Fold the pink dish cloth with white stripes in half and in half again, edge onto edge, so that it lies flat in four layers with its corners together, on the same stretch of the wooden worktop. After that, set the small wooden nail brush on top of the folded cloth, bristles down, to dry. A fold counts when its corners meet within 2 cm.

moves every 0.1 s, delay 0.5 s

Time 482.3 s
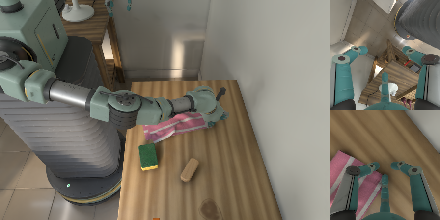C551 R555690396538586533538518409031t500476647i521512647m480512647e469623350 L443626508500600500460500408089t500553647i545474647m454473647e406584565

R438497480494502514500
R438498480493502514500
R438498480493502514500
R438498480493502514500
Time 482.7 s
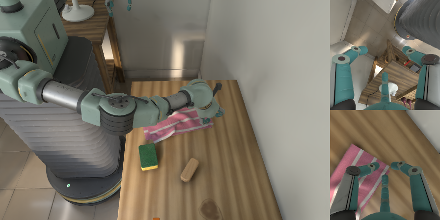C551 R544684392533590529536517408031t500476647i521512647m480512647e466614337 L443626508500600500460500408089t500553647i545474647m454473647e406584565

R439498480493502514500
R442498482494501514500
R447498483494501513500
R454498485495501511500
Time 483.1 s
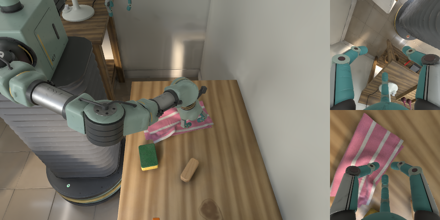C551 R521683385518596521531514406031t500476647i521512647m480512647e462608327 L443626508500600500460500408089t500553647i545474647m454473647e406584565

R462499488496501509500
R475499492497501506500
R487499496
hold
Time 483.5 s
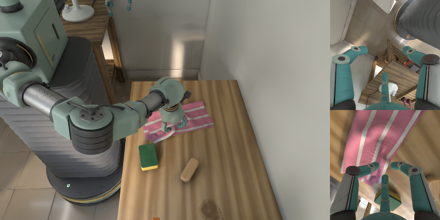C551 R504683379505599514528512405031t500476647i521512647m480512647e457604319 L443626508500600500460500408089t500553647i545474647m454473647e406584565

hold
hold
hold
hold
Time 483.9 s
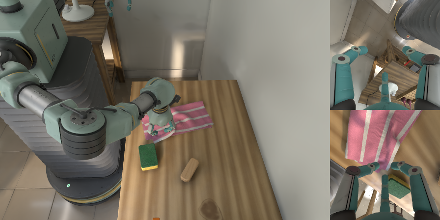C551 R494683376498599510526510404031t500476647i521512647m480512647e455602316 L443626508500600500460500408089t500553647i545474647m454473647e406584565

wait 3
R512500505500497498500
R526500511499493495500
R541500517498489492500
R550500521497487489500
R556501524497486488500
R558501525498485487500
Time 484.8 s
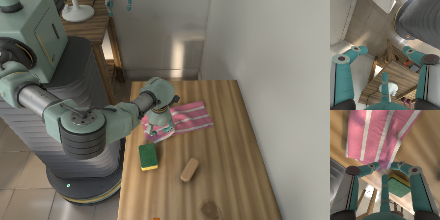C551 R494683376497599510526510404031t500476647i521512647m480512647e455602317 L443626508500600500460500408089t500553647i545474647m454473647e406584565

R559501525498484487500
R559501524498484487500
R558501524497485487500
R557501523497485487500
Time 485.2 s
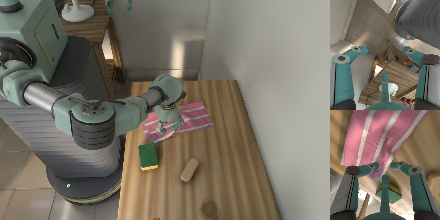C551 R510684382506599508540505408031t500476647i521512647m480512647e462603327 L443626508500600500460500408089t500553647i545474647m454473647e406584565

R552501522497486488500
R547501519498487489500
R539500516499490491500
R531500512499492493500
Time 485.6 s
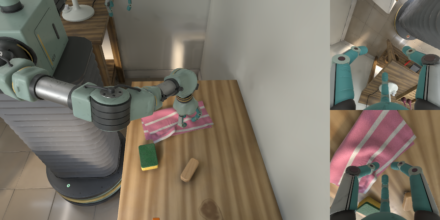C551 R531685391519598508555496417031t500476647i521512647m480512647e468606342 L443626508500600500460500408089t500553647i545474647m454473647e406584565

R519499507499495495500
hold
hold
hold
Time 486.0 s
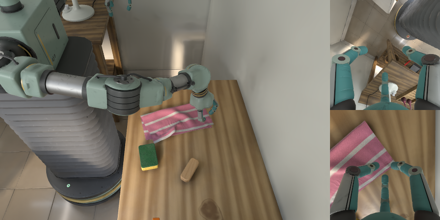C551 R548685398529595509566486426031t500476647i521512647m480512647e472611357 L443626508500600500460500408089t500553647i545474647m454473647e406584565

R498499499
hold
R498504499
R498512499
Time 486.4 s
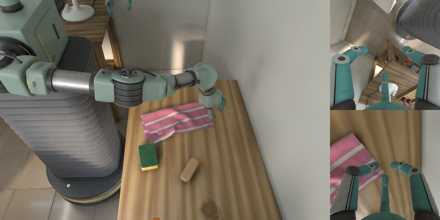C551 R553685400532594509569483430031t500476647i521512647m480512647e473613362 L443626508500600500460500408089t500553647i545474647m454473647e406584565

R497520499
R496524499
R496522499
R496518498
R497512499
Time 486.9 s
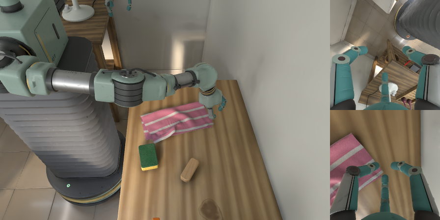C551 R553686400533594509569483429031t500476647i521512647m480512647e473614363 L443626508500600500460500408089t500553647i545474647m454473647e406584565

hold
hold
hold
hold
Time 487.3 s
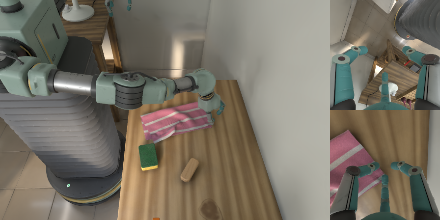C551 R553694400533594509569483429031t500476647i521512647m480512647e472619364 L443626508500600500460500408089t500553647i545474647m454473647e406584565

Rt500507502i508504500m505496501
Rt500508502m505495501
R498504498i508504500m504494501
Ri508505500m505495501
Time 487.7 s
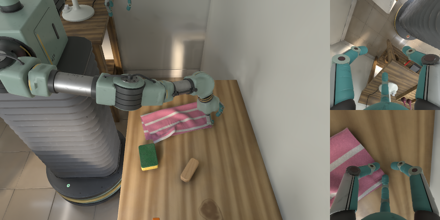C551 R552695400533594509569483429030t500478646i521512647m480512646e472620364 L443626508500600500460500408089t500553647i545474647m454473647e406584565

Rt500501501i508505500m505495501
Rt500503501m505496500
Rm507494498
hold
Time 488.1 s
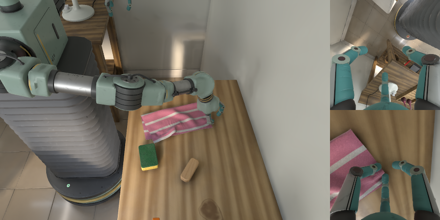C551 R552695400533594509569483429026t500486647i528516647m486509647e472620364 L443626508500600500460500408089t500553647i545474647m454473647e406584565

hold
hold
R498496499
R497488500
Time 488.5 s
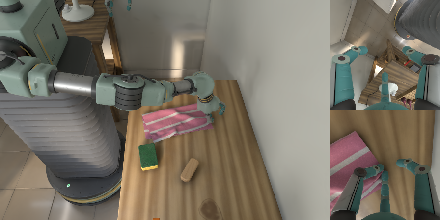C551 R552696400533594509569483429024t500490647i535520647m491505647e472620365 L443626508500600500460500408089t500553647i545474647m454473647e406584565

R495478501t500501500
R494469504
R492466506
R491467508
R492472509
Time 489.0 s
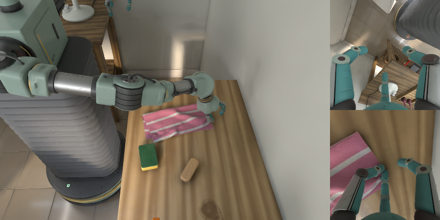C551 R552695400533594509569483429024t500489648i535521647m492504648e472619364 L443626508500600500460500408089t500553647i545474647m454473647e406584565

R493477509
R495486506
hold
hold
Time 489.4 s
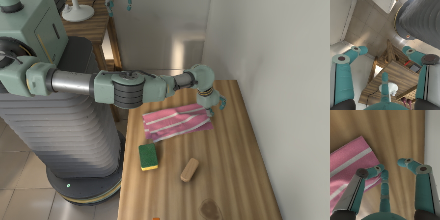C551 R550684403533594509569483429024t500489648i535521647m493504647e473612361 L443626508500600500460500408089t500553647i545474647m454473647e406584565

hold
hold
hold
R498498499
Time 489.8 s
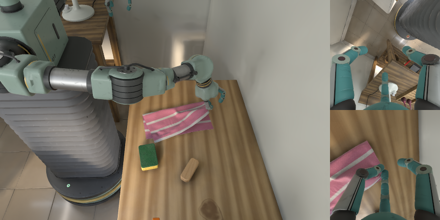C551 R549680405533594509569483429024t500489648i535521647m493504647e473607360 L443626508500600500460500408089t500553647i545474647m454473647e406584565

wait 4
R499504492500501500500
R500509485500503500500
R501516480500504500500
R501520480500505500500
R501523483500505500500
R501524486500505500500
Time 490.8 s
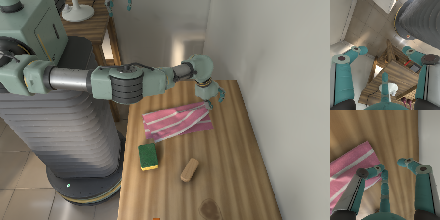C551 R549680405533594509569483429024t500489648i535521647m493504647e473607360 L443626508500600500460500408089t500553647i545474647m454473647e406584565

R500523491
R499519494500503499500
R498512497
R498505498
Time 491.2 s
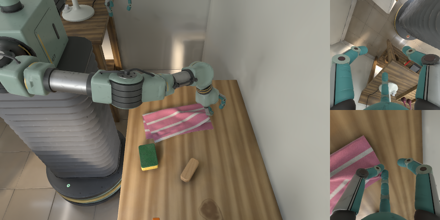C551 R550687398533594507564483425024t500489648i535521647m493504647e472611358 L443626508500600500460500408089t500553647i545474647m454473647e406584565

hold
hold
hold
Rt500486498i485491500m485509499
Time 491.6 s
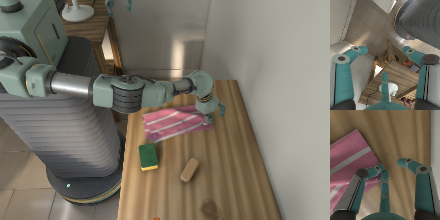C551 R550693396533594506562483424024t500489648i535521647m493504647e472616359 L443626508500600500460500408089t500553647i545474647m454473647e406584565

Rt500483497m482511498
Rm484510499
R498497499t500496500m494503500
R499489499t500502501m501500501
R498479499500500501500
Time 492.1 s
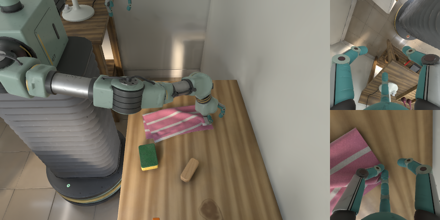C551 R550694396534594506562482423025t500487648i533519647m491504647e472616359 L443626508500600500460500408089t500553647i545474647m454473647e406584565

R495468499500500503500m502499500
R491462498499501507500m501499500
R483466496498501513500
R477473495497502518500
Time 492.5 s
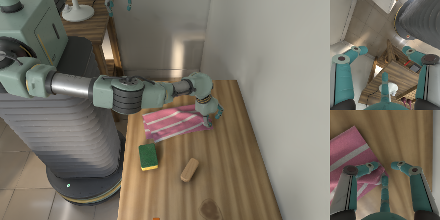C551 R550693396534594506562483423034t500475646i521512647m478513646e472616358 L443626508500600500460500408089t500553647i545474647m454473647e406584565

R472481495497502521500
R471486496497502520500
R478490497498501515500
R486494498
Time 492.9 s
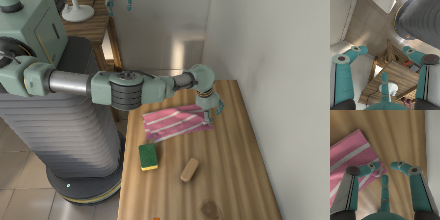C551 R548683396528596504562486423031t500476647i521512647m480512647e472609358 L443626508500600500460500408089t500553647i545474647m454473647e406584565

hold
hold
hold
hold
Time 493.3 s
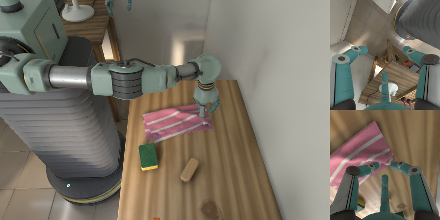C551 R539678394505600501563497422031t500476647i520512647m480512647e473605363 L443626508500600500460500408089t500553647i545474647m454473647e406584565

R487501494501503500500
R475503489502507501500
R461504483503511502500
R452505479503513503500
R446507477503514503500
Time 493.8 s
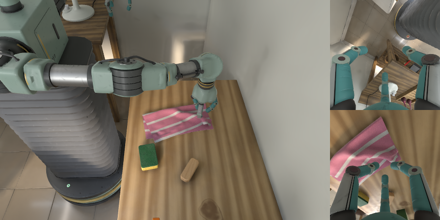C551 R538677394503600500563498422031t500476647i520512647m480512647e473604364 L443626508500600500460500408089t500553647i545474647m454473647e406584565

R443507477504514503500
R444507478504514503500
R446507479504514503500
R450507480503514503500
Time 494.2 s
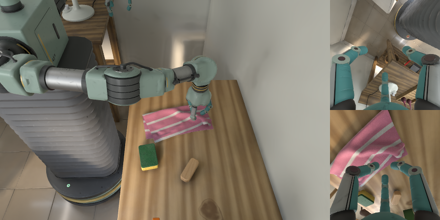C551 R526679389501600503553502415031t500476647i520512647m480512647e471602349 L443626508500600500460500408089t500553647i545474647m454473647e406584565

R455506482503512503500
R462505485502510503500
R469503488502508502500
R480502492
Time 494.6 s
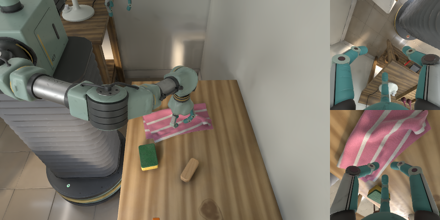C551 R508682382499600507539507408031t500476647i520512647m480512647e464601330 L443626508500600500460500408089t500553647i545474647m454473647e406584565

R490500496501503501500
hold
R499499499
hold
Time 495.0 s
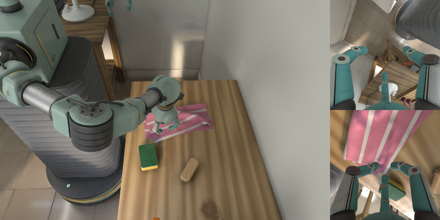C551 R497684377498600509529509405031t500476647i520512647m480512647e457602319 L443626508500600500460500408089t500553647i545474647m454473647e406584565

hold
hold
R499509500
R499519500
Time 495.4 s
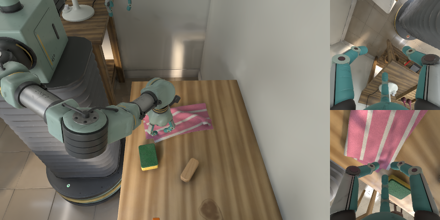C551 R495684377497599510526510404031t500476647i520512647m480512647e456603317 L443626508500600500460500408089t500553647i545474647m454473647e406584565

R499527500
R499528500
R499524500
R498519500
R498511500
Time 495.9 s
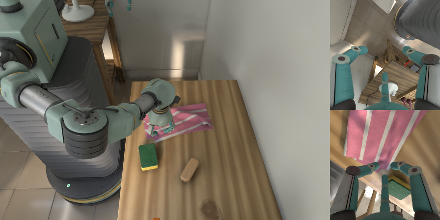C551 R495687377497599510526511404031t500476647i520512647m480512647e456604318 L443626508500600500460500408089t500553647i545474647m454473647e406584565

hold
hold
hold
hold
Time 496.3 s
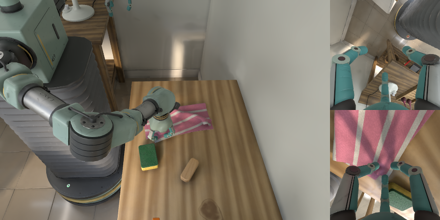C551 R495696377497599510526511404031t500476647i520511646m480512647e457610319 L443626508500600500460500408089t500553647i545474647m454473647e406584565

Ri494497501m506497501
hold
Ri494497501m506497501
Ri493496500m506497501
Ri493496499m506498500
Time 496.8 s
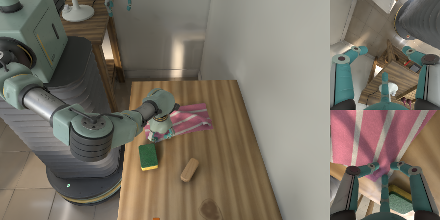C551 R495696377498599510526510404030t500476647i520511646m480511646e457610319 L443626508500600500460500408089t500553647i545474647m454473647e406584565

Ri492496498m506498500
Ri493497498m507498500
Rm507498499
Rm509497497
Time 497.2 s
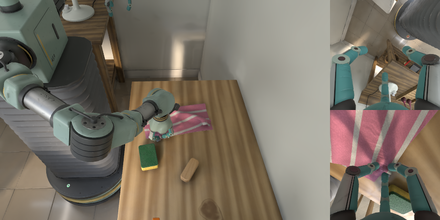C551 R495696377498599510526510404017t500476647i511506646m488506647e457610319 L443626508500600500460500408089t500553647i545474647m454473647e406584565

Rm512496494
Rm513495492
hold
Rm513497492
Rm514498492
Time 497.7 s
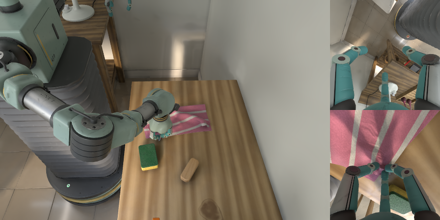C551 R495696377497599510526510404011t500476647i509502646m493503647e457610319 L443626508500600500460500408089t500553647i545474647m454473647e406584565

R499497500m509499495
R498489502m505500497
R498478504500501500500m503500498
R497468505500503500500
R497463507500506500500
R496462510500508500500m504499498
R495464514500508500500
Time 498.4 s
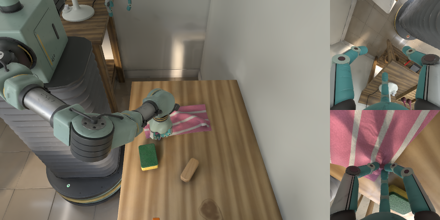C551 R495696377497599510526510404011t500476647i510502646m494502646e457610319 L443626508500600500460500408089t500553647i545474647m454473647e406584565

R495468519500508500500
R494475523500508500500
R495482524500507500500
R496488519500505500500
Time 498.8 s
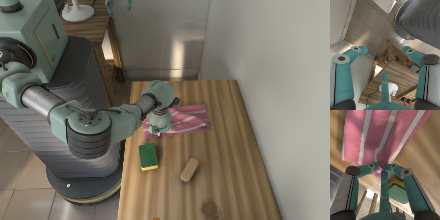C551 R494684380498599510520510402011t500476647i508502646m492503646e456604319 L443626508500600500460500408089t500553647i545474647m454473647e406584565

R497493511500503500500
hold
hold
hold
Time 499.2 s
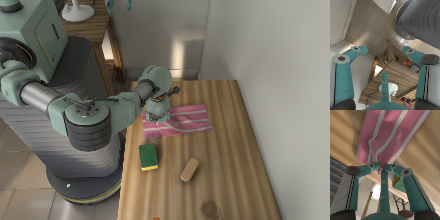C551 R493676386499599510512510401011t500476647i508502646m492503646e458599321 L443626508500600500460500408089t500553647i545474647m454473647e406584565

R496507497500501500500
R493514496500502500500
R491521493500503500500
R491523490500503500500
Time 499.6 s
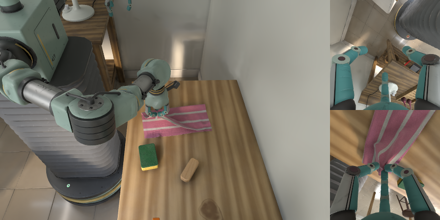C551 R492675389499599510509510401011t500476647i508502646m492503646e459599323 L443626508500600500460500408089t500553647i545474647m454473647e406584565

R491525487500503500500
R492524485500503500500
R494523483500503500500
R495521482501503500500
R496518483500503500500
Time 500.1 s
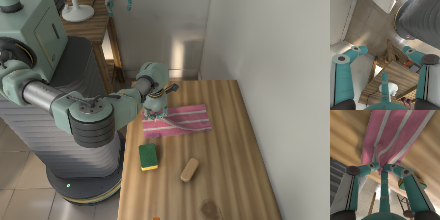C551 R490681387499599510507510401011t500476647i508502646m492503646e458602322 L443626508500600500460500408089t500553647i545474647m454473647e406584565

R497514486500503500500
R498508491
hold
hold
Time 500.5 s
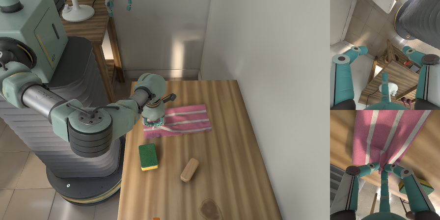C551 R488688383499599510504510401011t500476647i508502646m492503646e456607318 L443626508500600500460500408089t500553647i545474647m454473647e406584565

hold
hold
hold
hold
